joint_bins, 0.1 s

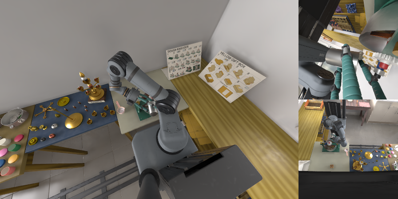R joints 16 -57 54 109 -38 102 -105, 296 -11 197, -62 -68 -39, 49 5 -87, 67. Torso joints 804. Base. Head -22 58. Camera 4 142 823, 49 -20 -85, -37 -93 0

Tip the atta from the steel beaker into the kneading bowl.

125 134 132 124 124 134 117 117 128 128 128 128 128 128
